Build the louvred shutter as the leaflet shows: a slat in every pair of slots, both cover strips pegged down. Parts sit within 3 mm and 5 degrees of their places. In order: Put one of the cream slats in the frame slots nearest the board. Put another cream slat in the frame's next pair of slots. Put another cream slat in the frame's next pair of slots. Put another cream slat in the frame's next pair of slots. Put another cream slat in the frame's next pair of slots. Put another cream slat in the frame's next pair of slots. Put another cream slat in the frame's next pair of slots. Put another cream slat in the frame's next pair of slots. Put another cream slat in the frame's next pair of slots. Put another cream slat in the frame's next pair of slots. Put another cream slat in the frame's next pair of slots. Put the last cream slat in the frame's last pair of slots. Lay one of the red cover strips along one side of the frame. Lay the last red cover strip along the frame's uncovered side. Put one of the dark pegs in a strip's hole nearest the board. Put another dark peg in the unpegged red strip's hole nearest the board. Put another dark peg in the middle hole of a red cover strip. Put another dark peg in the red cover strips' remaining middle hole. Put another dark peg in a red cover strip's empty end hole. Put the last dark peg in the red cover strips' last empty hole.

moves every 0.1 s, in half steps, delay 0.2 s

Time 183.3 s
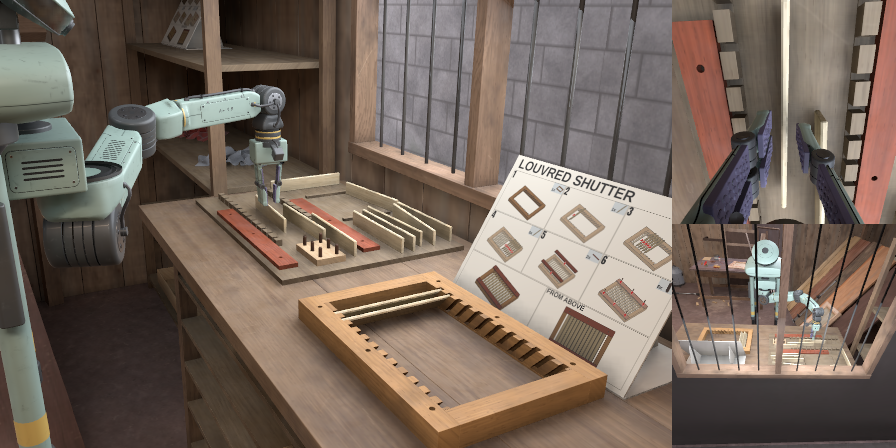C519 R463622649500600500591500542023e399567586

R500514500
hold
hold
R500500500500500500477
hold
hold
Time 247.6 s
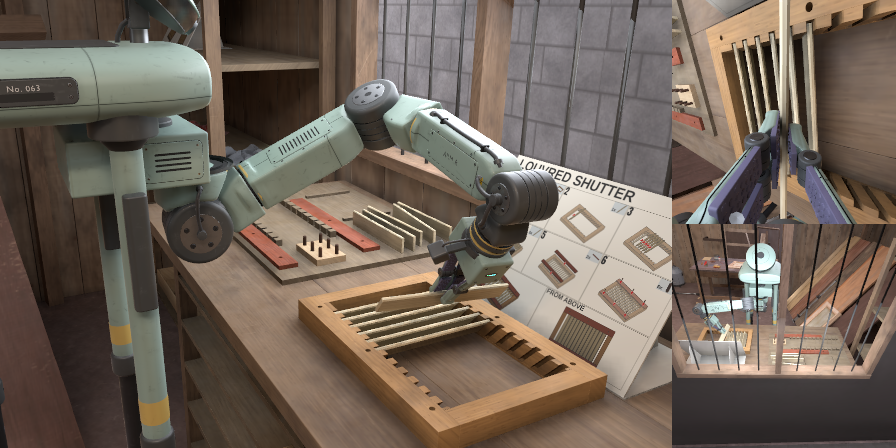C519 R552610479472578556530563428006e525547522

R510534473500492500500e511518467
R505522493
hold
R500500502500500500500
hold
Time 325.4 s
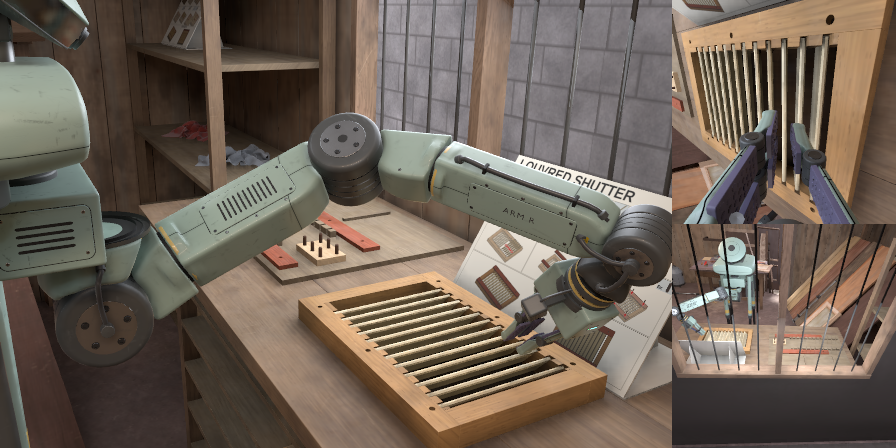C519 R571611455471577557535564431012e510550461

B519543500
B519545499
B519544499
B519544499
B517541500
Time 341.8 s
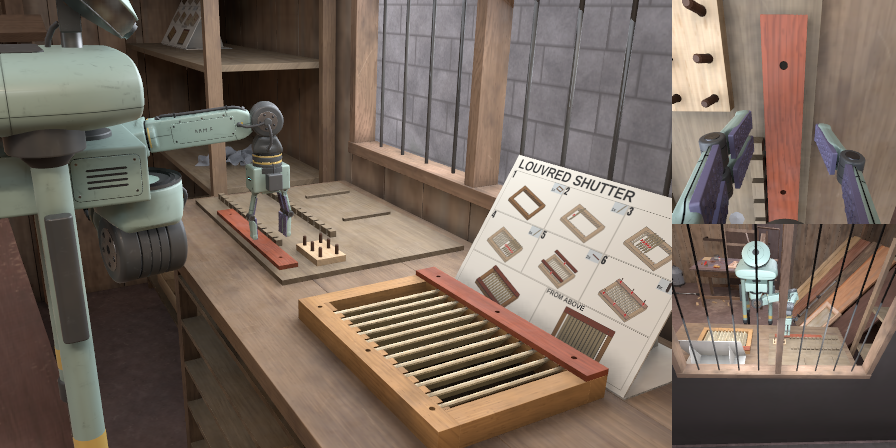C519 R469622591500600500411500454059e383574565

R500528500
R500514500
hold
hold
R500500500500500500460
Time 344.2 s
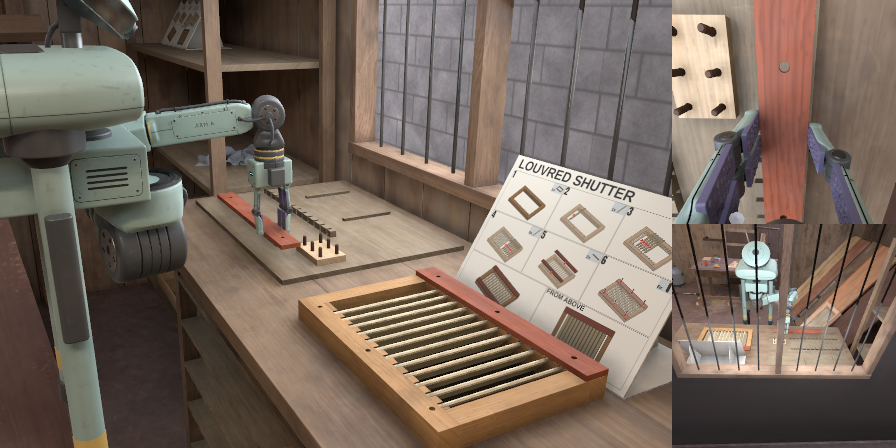C519 R473615582501600500411501454043e386567565

R557498370e555468516
R557500370e570464517
R557500370e589488529
R555500373e601494530
R557500370e620506532
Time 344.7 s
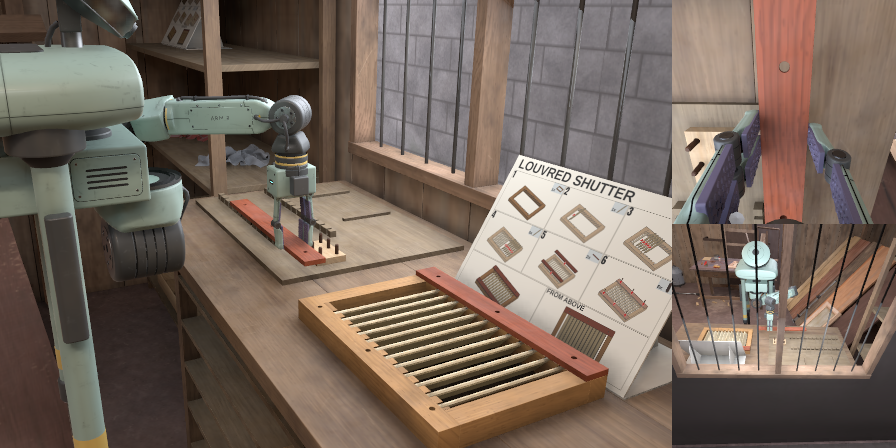C519 R487613549500600501411500454043e401559569

R557498370e632494521
R555500373e644502512
R555500371e656502499
R557500370e663508486
R557498372e660498466
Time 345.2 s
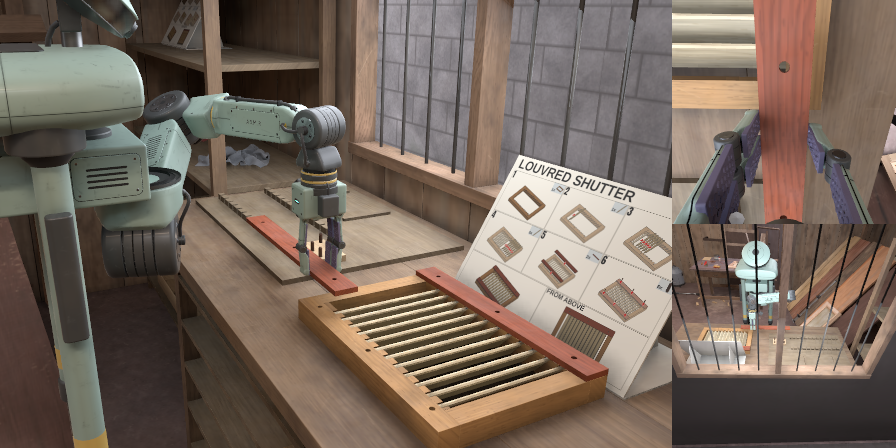C519 R501613516500600501411500454043e437559574

R557500370e661506451
R555498373e650506437
R557500370e651518423
R557500370
R555502373
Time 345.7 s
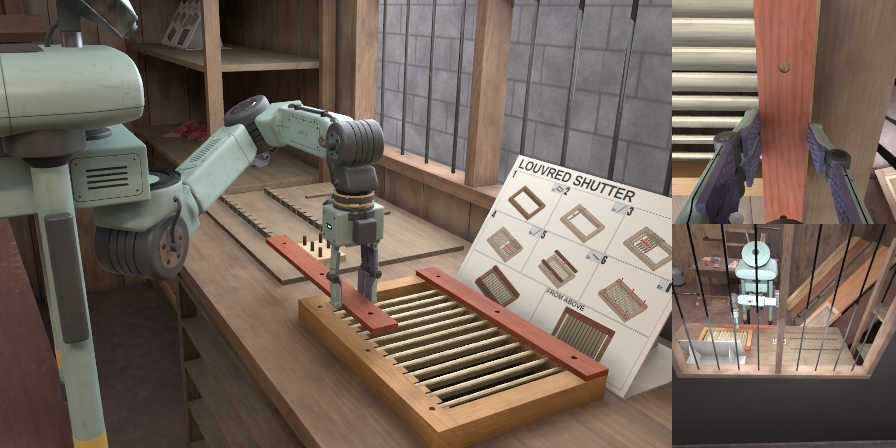C519 R516613483500600500411500454043e477560560

R554504375e595486394
R547512393
R541522411e569530423
R526530445e547542454
R514532470
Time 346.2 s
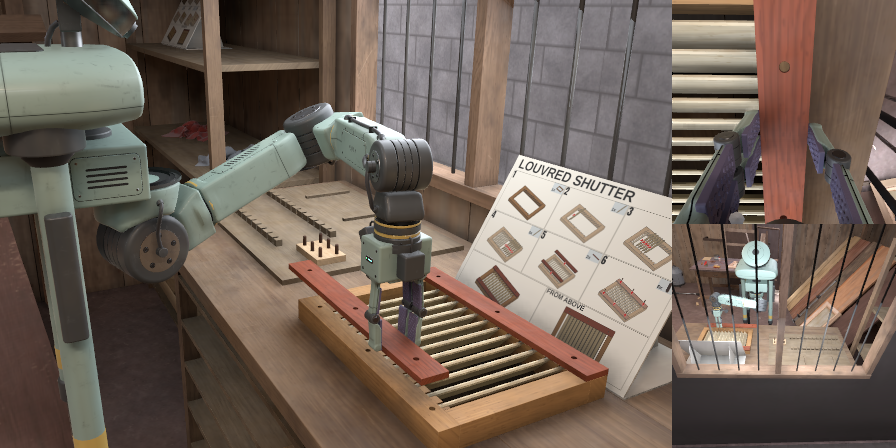C519 R529614452500600501411500454043e501561536

R506520490500500500500
hold
hold
hold
R500510500
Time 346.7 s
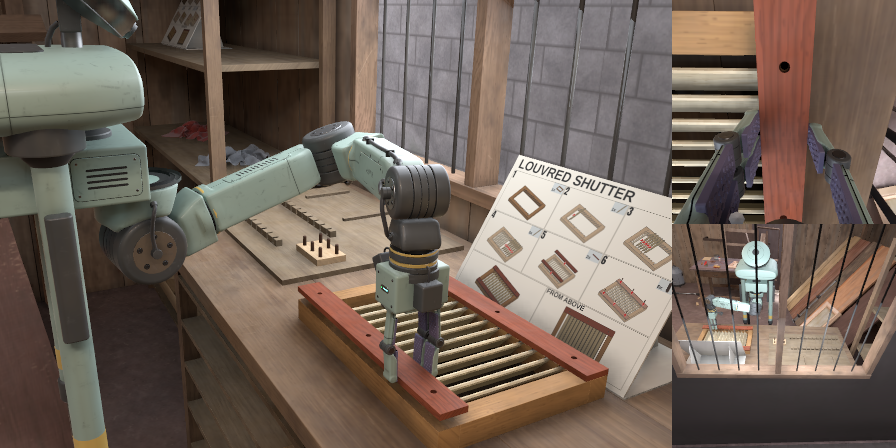C519 R531619446500600500411500454043e505565533

R498520500
R498522500
R500514502
R500506502
R500502500
hold
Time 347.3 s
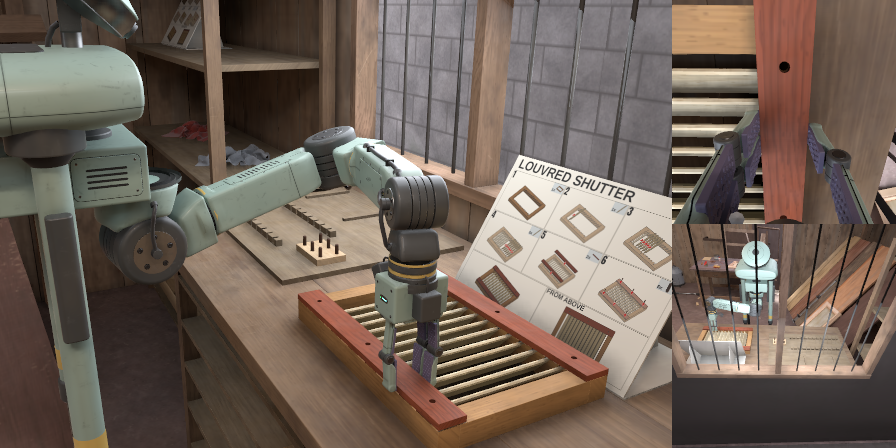C519 R531623447500600500411500454043e505567533

hold
R500502500500500500510
hold
hold
hold
hold
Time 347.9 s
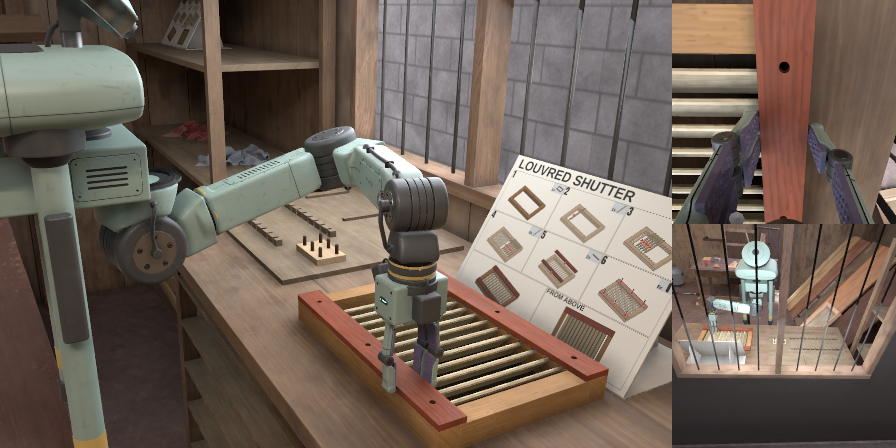C519 R531624446500600500411500454052e505567533

hold
R500484500
R500468502
R497446513
R492434528e476468520
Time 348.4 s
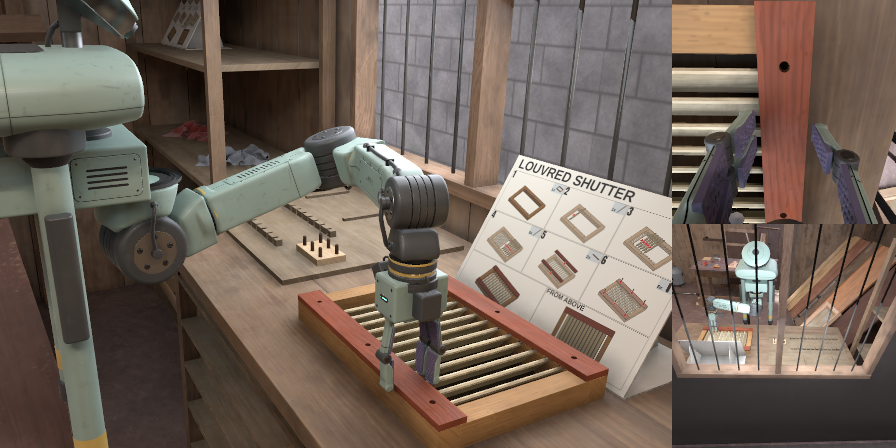C519 R531620447500600500411500454053e505566533

R480442566e456474551
R471462599500502500468e439494582
R465482625e422512600
R463496627500500502500e414522600
R463502627e408528593
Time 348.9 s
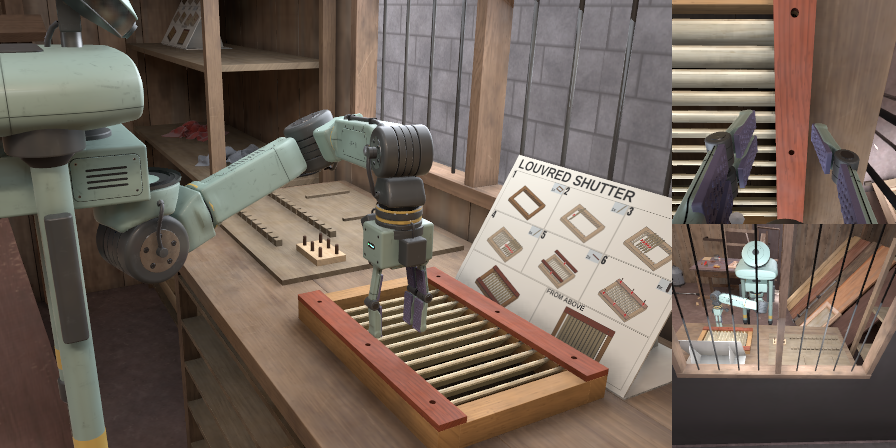C519 R526608466501600499411501454048e492563549

R463502627e398524585
R462502632e376502577
R462502630e373504566
R462502632e364496553
R463502627e370500540
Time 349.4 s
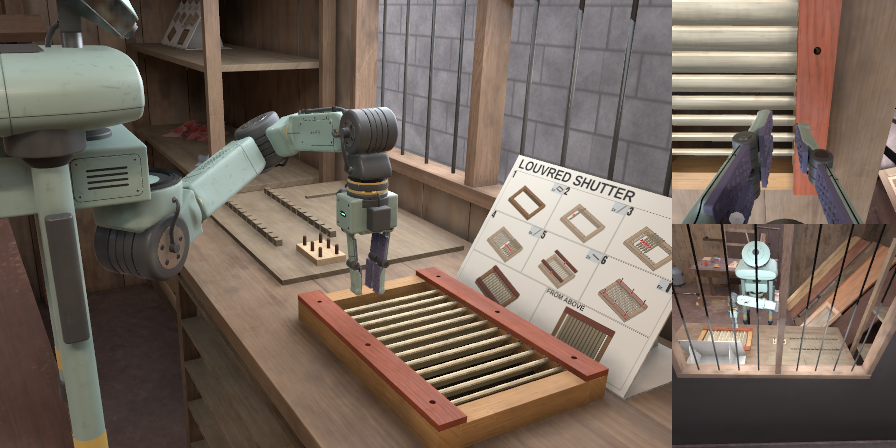C519 R516609499501600500411500454021e463567570

R462500632e365490527
R462500630e374498516
R463500627e385500508
R463502627e393496498
R463502627e406504495
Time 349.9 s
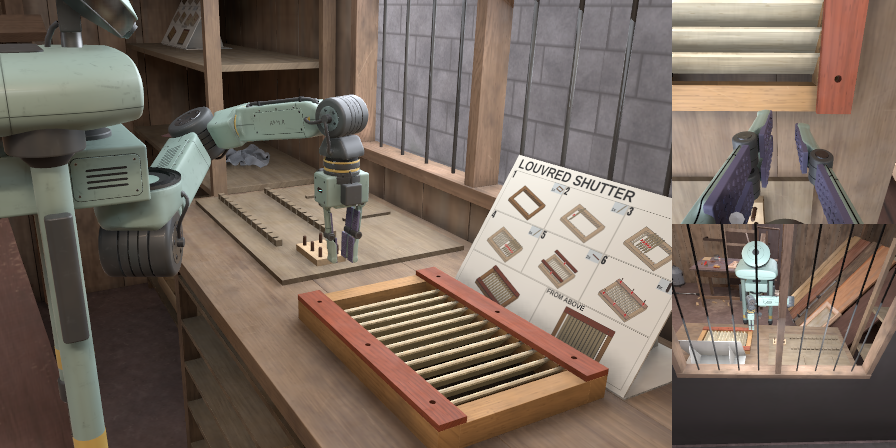C519 R506609532500600499411500454021e430567577

R462502630e415498488
R465500627e429490485
R466500629e442496487
R465502625e457514493
R464508623e466518495
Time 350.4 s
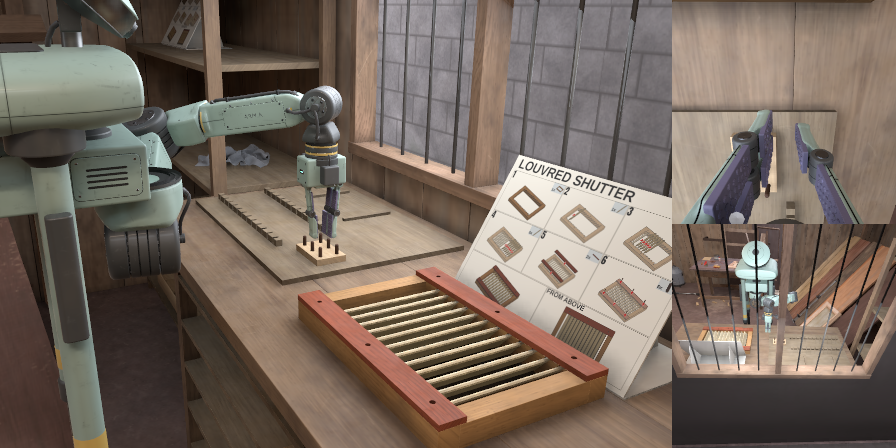C519 R497609566500600499411500454021e409566574

R469516608e473498492
R476522585e479488490
R486526555e491498496
R493526530
R499518513
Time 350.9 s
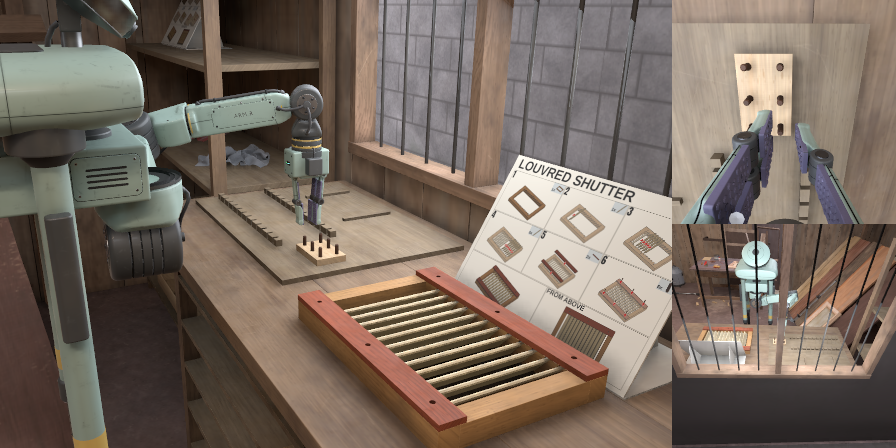C519 R489613590500600499411500454021e402568573

hold
hold
hold
R502508500
R502518498
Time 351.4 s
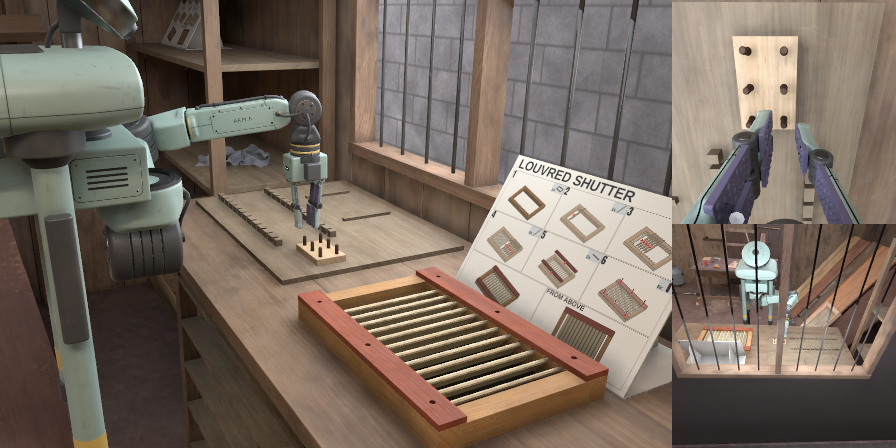C519 R489615592500600500411500454021e402569573

R500530498
R500536500
R500532500
R500524500
R500512500e500498500
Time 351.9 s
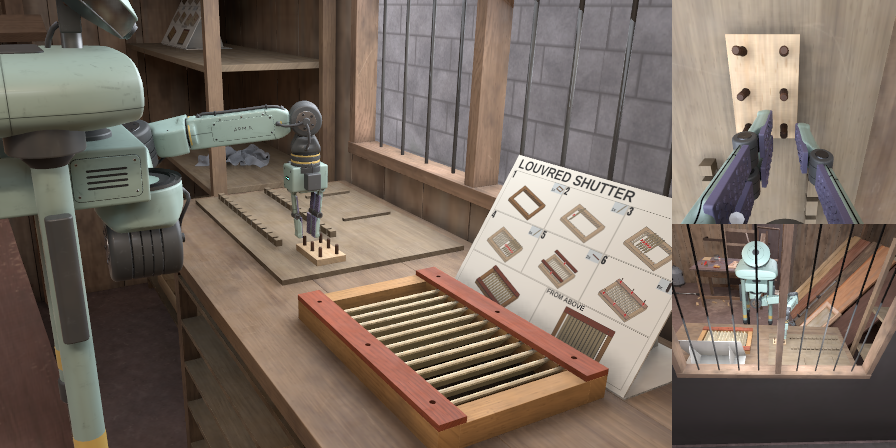C519 R489622592500600500411500454021e402573574

hold
hold
R500500500500500500478
hold
hold
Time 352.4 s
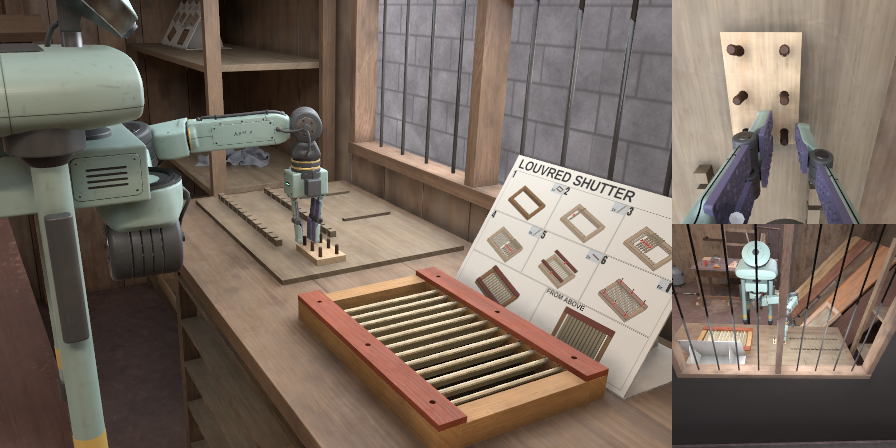C519 R489624592500600500411500454021e401573574

hold
hold
hold
hold
hold
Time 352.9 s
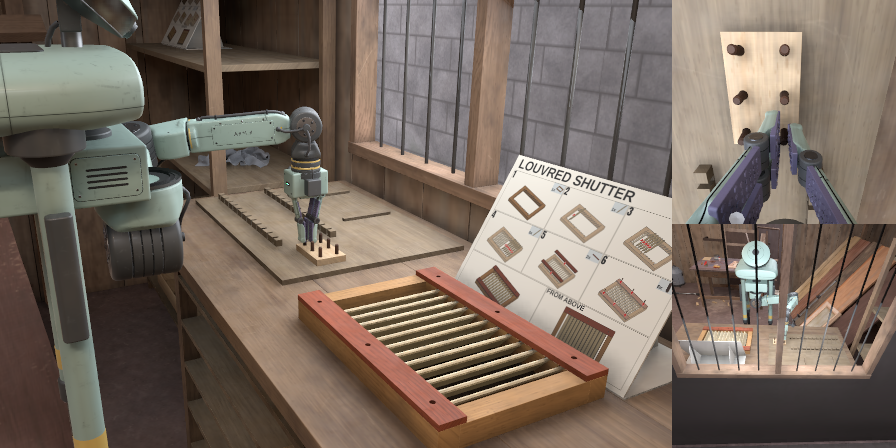C519 R489624592500600500411500454007e401573574

R500486500
R500466498
R501444485
R505434466e504462491
R510442428e504460489
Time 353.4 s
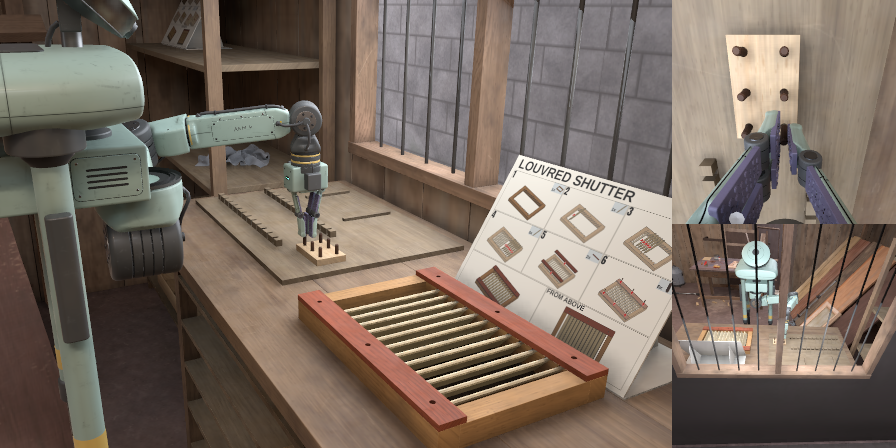C519 R489617591500600500411500454007e402570573

R514460390e506464490
R517476367e509472494
R516484363e518472496
R518486363e528468496
R518486363e536464496
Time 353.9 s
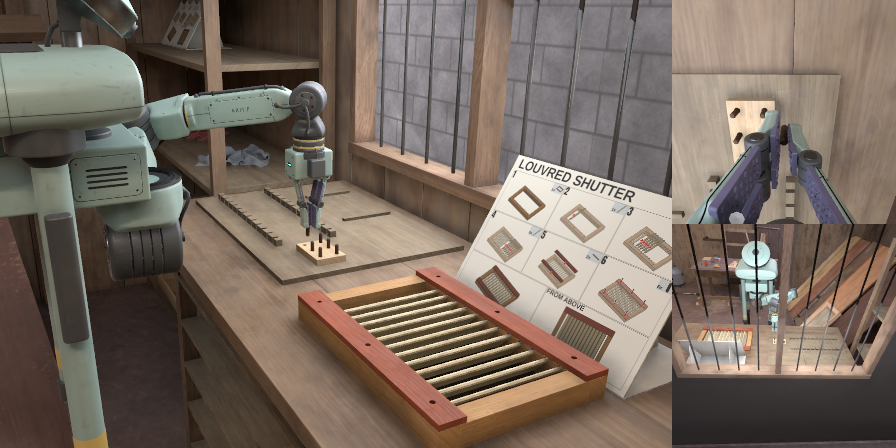C519 R493607564500600501411500454007e404561571

R518488361e555486508
R518488365e569494513
R518490365e588502517
R517492369e596492507
R514504382e594502507
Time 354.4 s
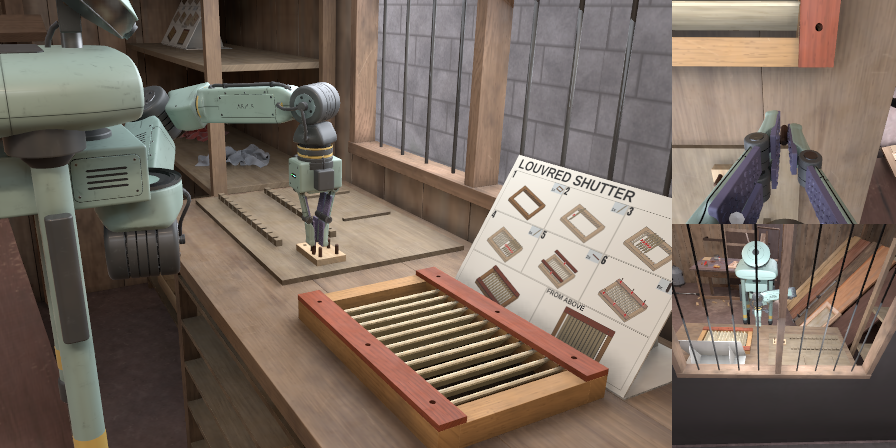C519 R497604528500600501411500454007e420555572

R512516401e591510504
R508526437e562514504
R505530466
R502518489
hold
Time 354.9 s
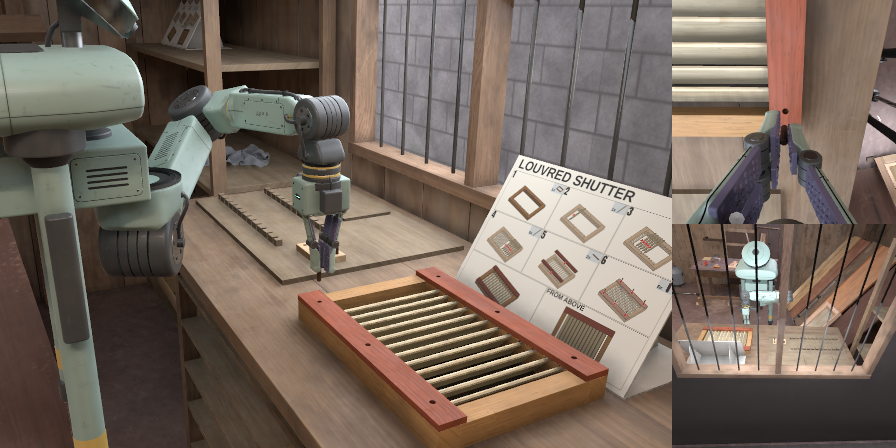C519 R500608507500600501411500454007e438556573

R500500500
hold
R500504500
R500518500
R500532500
R502532500
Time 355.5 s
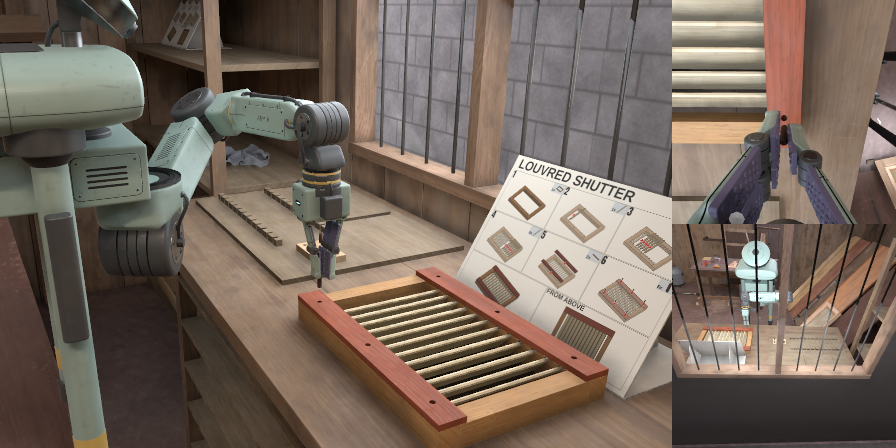C519 R500609507500600500411500454007e439557573

R500526500
R500524500
R500524500e498502500
R502526500
R500524502
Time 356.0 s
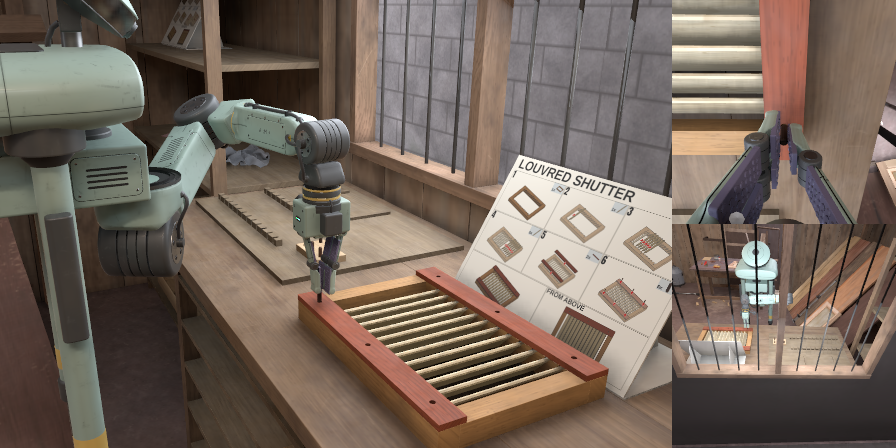C519 R500617507500600500411500454007e440560574

R500516500
R500506500
hold
hold
R500500500500500500510
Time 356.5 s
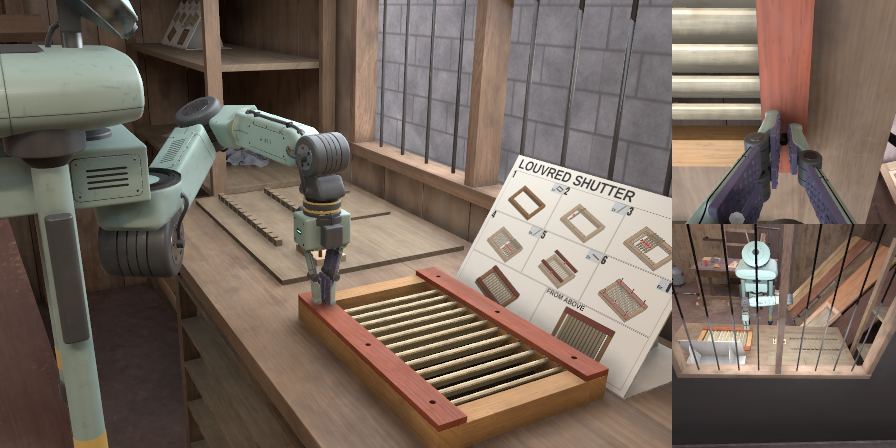C519 R500621507500600500411500454007e440561574

hold
hold
hold
hold
hold
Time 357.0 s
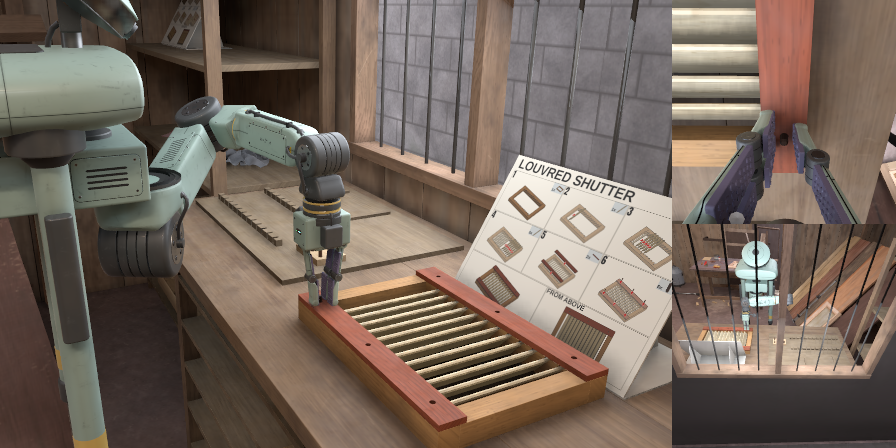C519 R500621507500600500411500454017e440561574

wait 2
R500488500
R500472502
R500448510
R499436525e475484498
R499446560e451498503
R497462595500500500505e436520508
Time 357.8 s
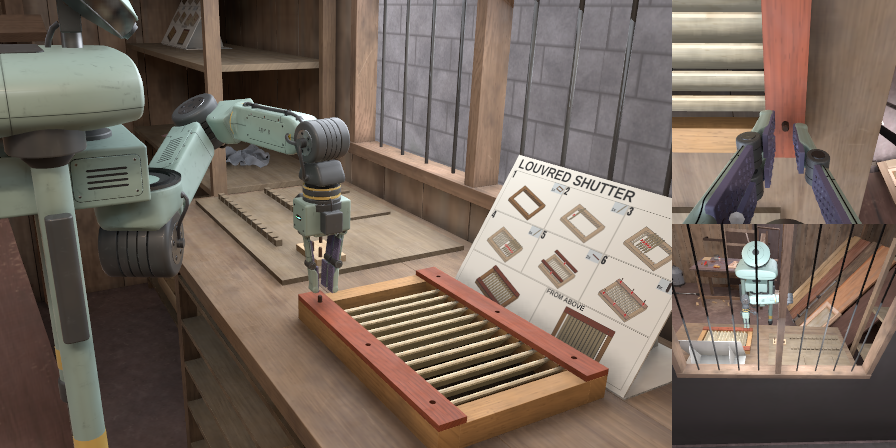C519 R500612509500600500411500454017e437559574

R496484618e429540514
R498496628e433542511
R498504626e437526502
R497506630e437502492
R497506632e449502493
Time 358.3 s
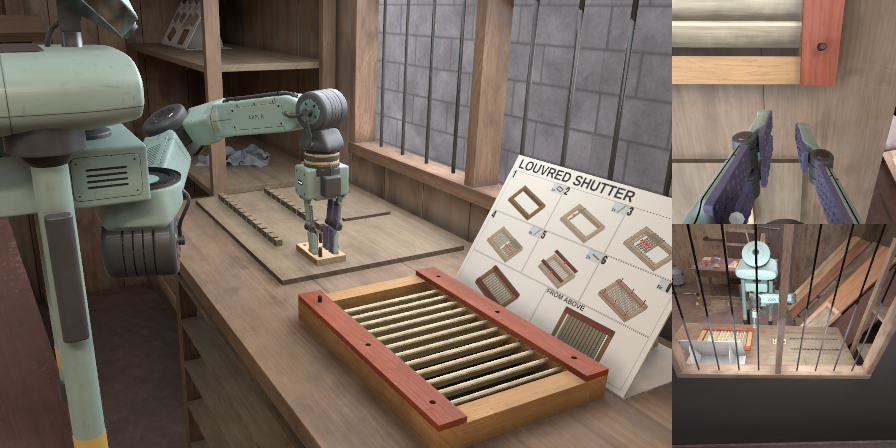C519 R500607538500600499411500454022e420566576

R496504628e467512497
R497506630e472494492
R497506630e479484490
R498508626e493494497
R499512621e503510503
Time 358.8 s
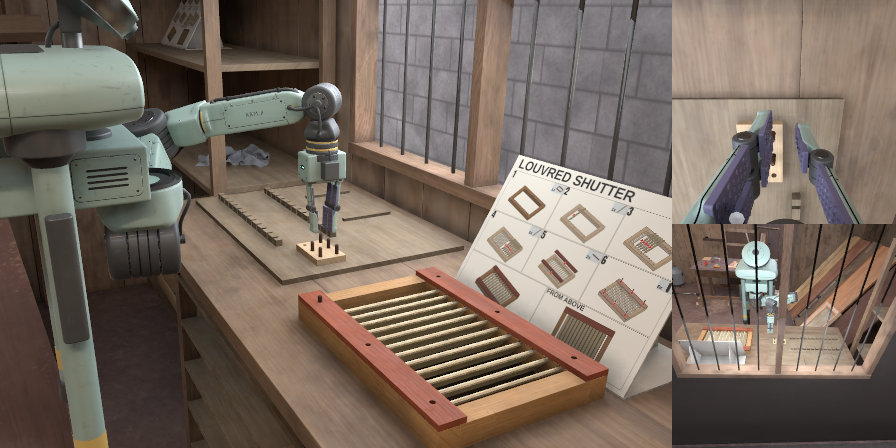C519 R499608571500600499411499454022e410566574

R499520603e508516506
R498526580e508518506
R500528553
R500528529
R502518510
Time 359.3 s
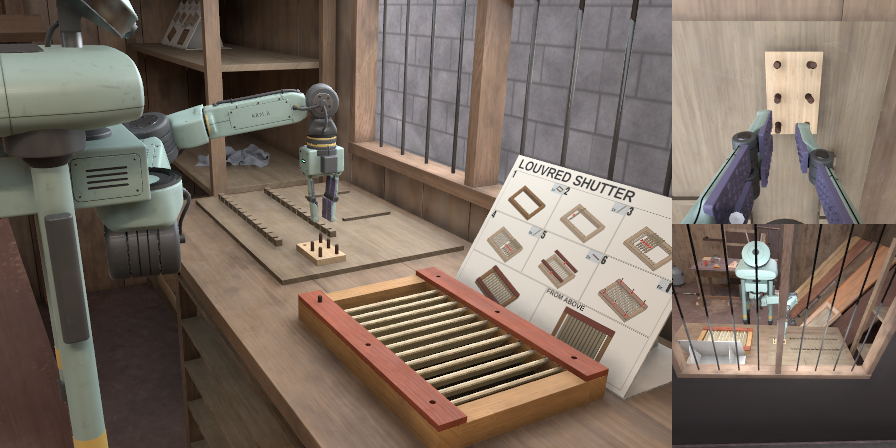C519 R498613595500600499411499454022e412570576

hold
hold
R500500500
R500502500
R500508500
R500518500
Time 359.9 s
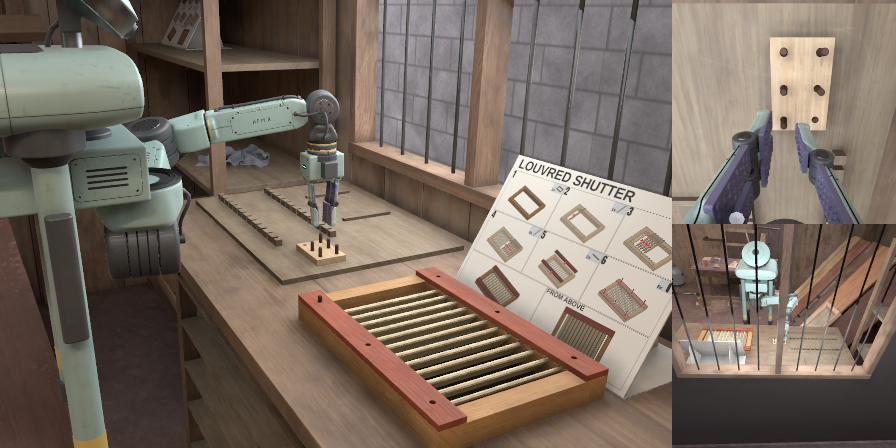C519 R498615596500600500411500454022e412571576

R500528500
R500534500
R500532500
R500526500
hold
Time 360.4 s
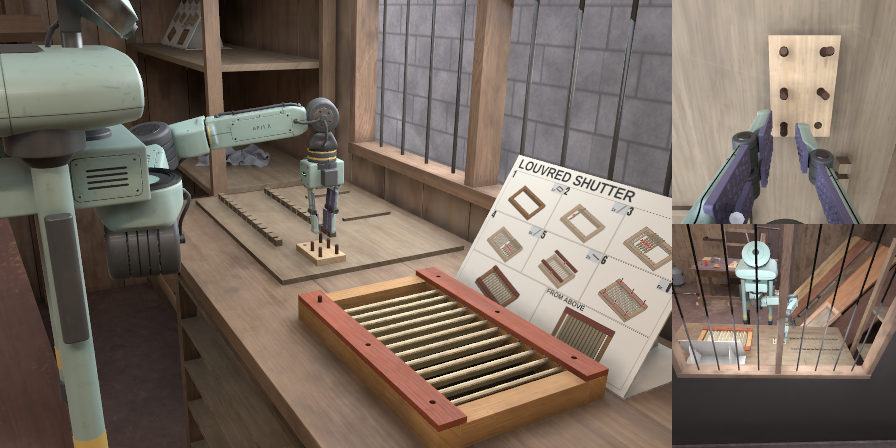C519 R498621596500600500411500454022e411575577

hold
hold
R500500500500500500478
hold
hold
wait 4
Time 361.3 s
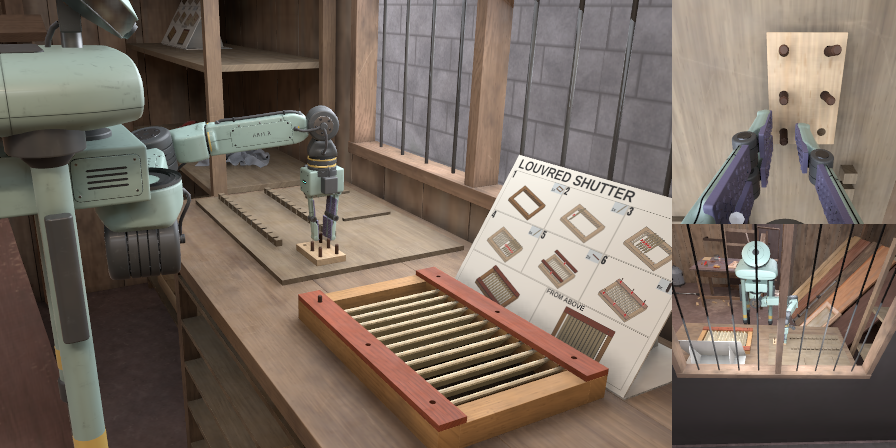C519 R498624596500600500411500454022e411576577

hold
hold
hold
hold
hold
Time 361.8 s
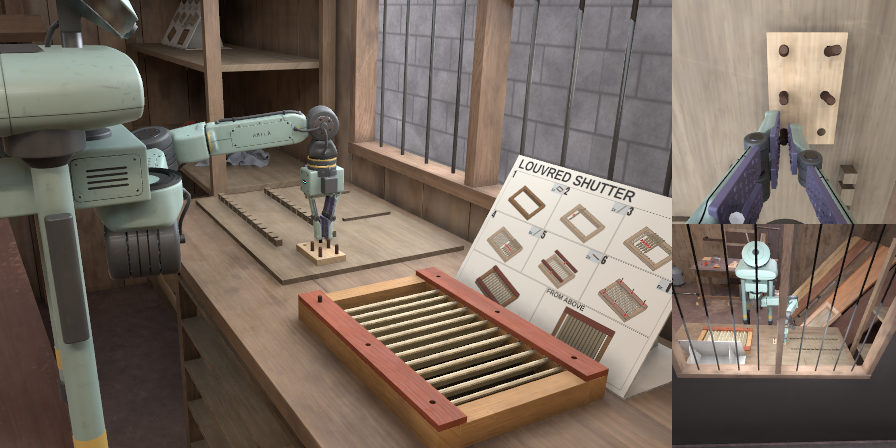C519 R498624596500600500411500454007e411576577

R500486502e502484498
R502468500
R508444490
R521432477
R550440450e547462498
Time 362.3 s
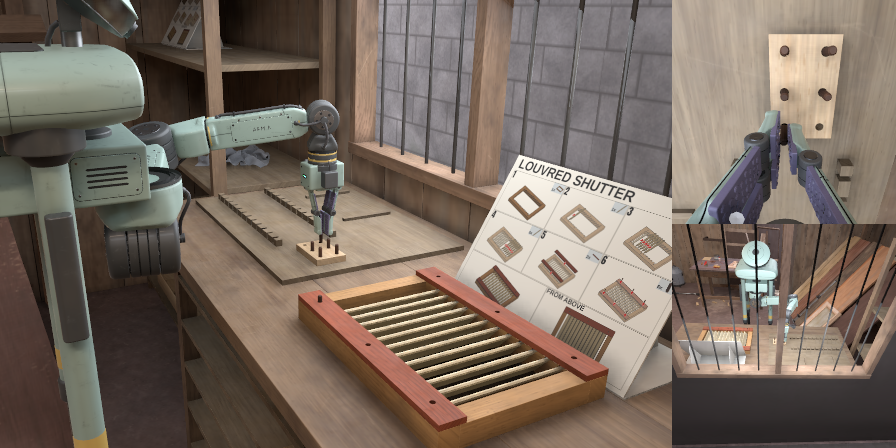C519 R499618596500600500411500454007e412572576

R576460421e567464499
R591476405e582472500
R594482401e588478498
R593488403e591480494
R593488405e596482488
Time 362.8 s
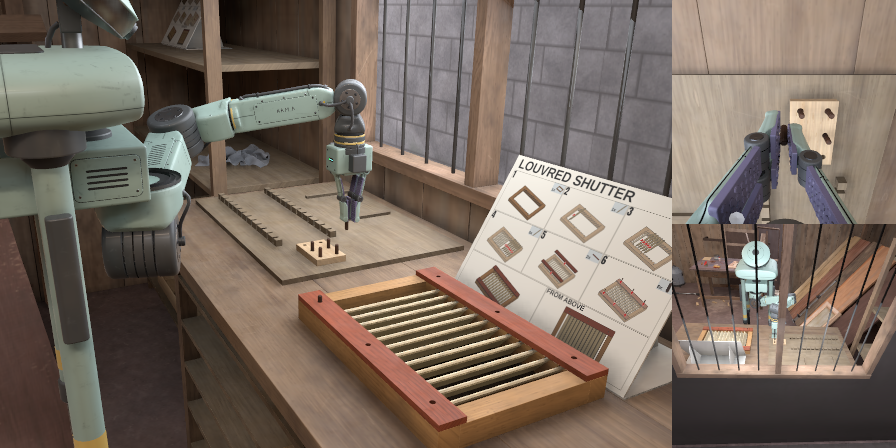C519 R517607576499600500411500454007e429564576

R595488403e598482482
R593488405e601484475
R595488403e604488468
R593492403e602490462
R581504416e588496464
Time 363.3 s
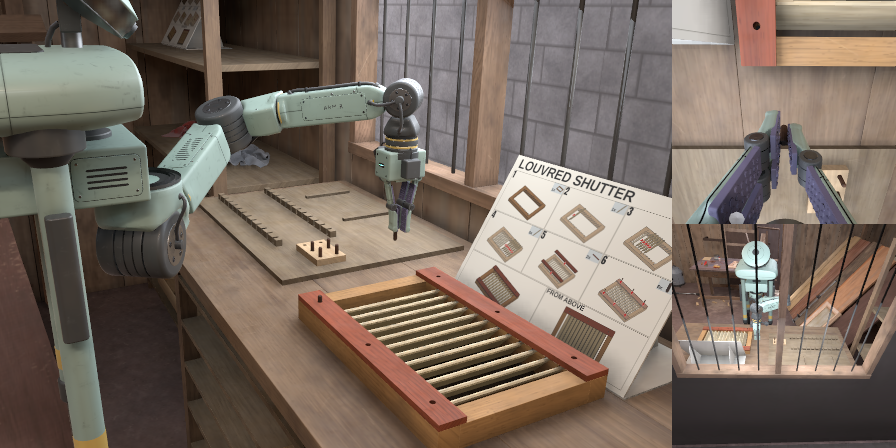C519 R542604552499600500411499454007e455559570

R563514434e569504470
R542526458
R520528479
R507520494
hold
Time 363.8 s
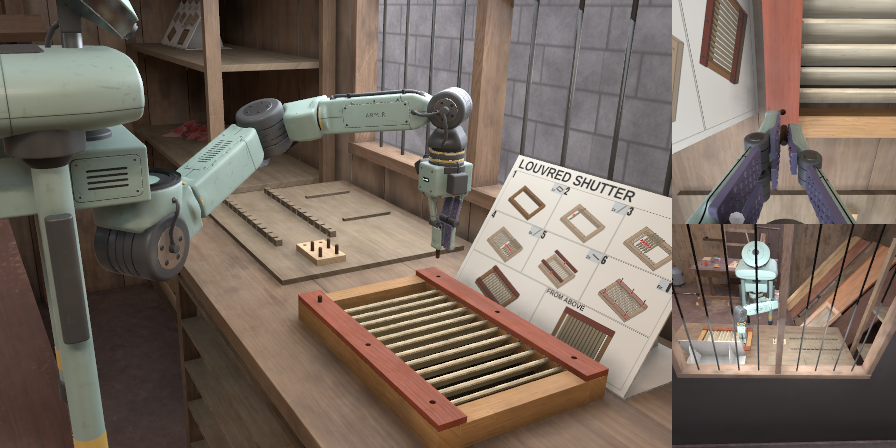C519 R556608536500600500411500454007e471561564

hold
hold
R500516500
R500532500
R500536500
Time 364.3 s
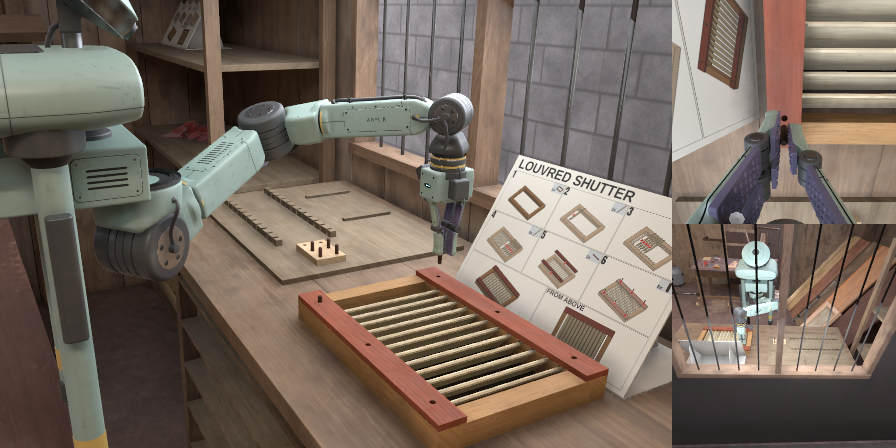C519 R556610536500600500411500454007e471562564

R500528500
R500522500e498504502
R500522500
R500524500
R500526500
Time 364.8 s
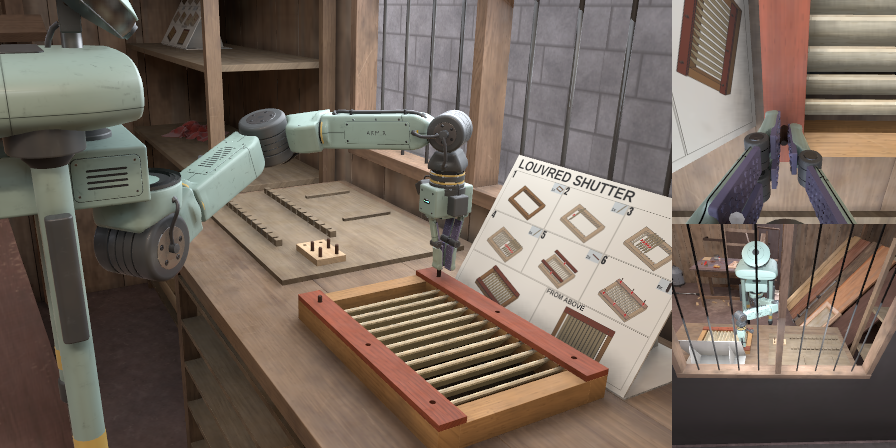C519 R556618536500600500411500454007e471565566

R500518500
hold
hold
R500500500500500500510
hold
hold
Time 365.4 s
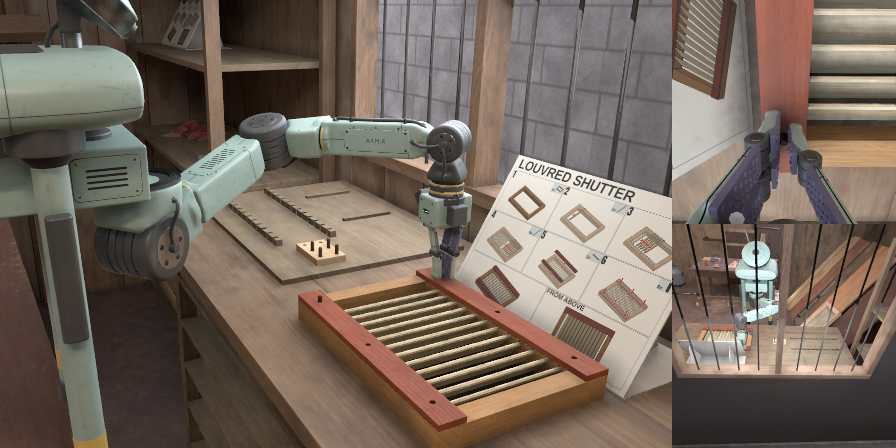C519 R556621536500600500411500454007e471567566

hold
hold
hold
R500486500
R500470502
R494448508e491474496
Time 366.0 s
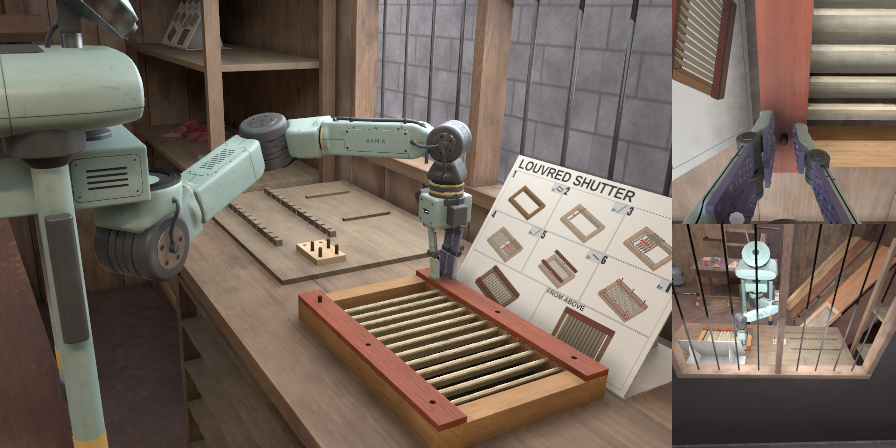C519 R556621536500600500411500454017e471566566

R479436517e477464499
R450444542e448474516
R424464564500500500505e419486531
R408486581e400496537
R403500586e393504535
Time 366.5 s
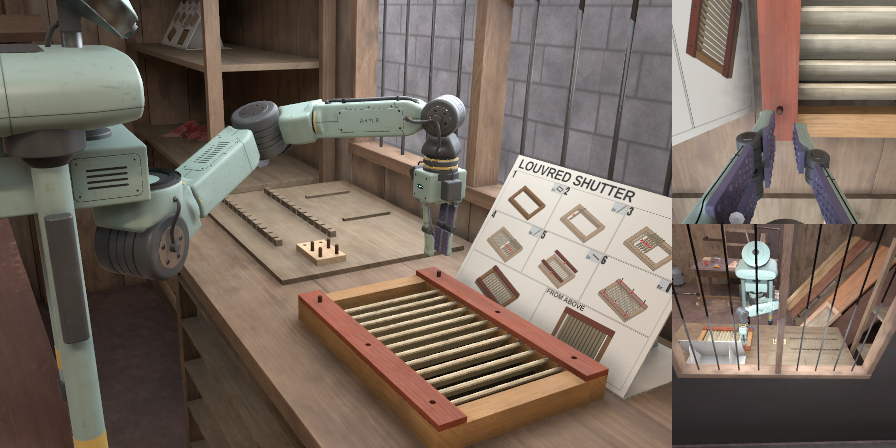C519 R550608542500600500411500454017e461561569

R399506587e392512529
R399508587e394514522
R404508583e401516514
R408512581e406518509
R419520570e419520504
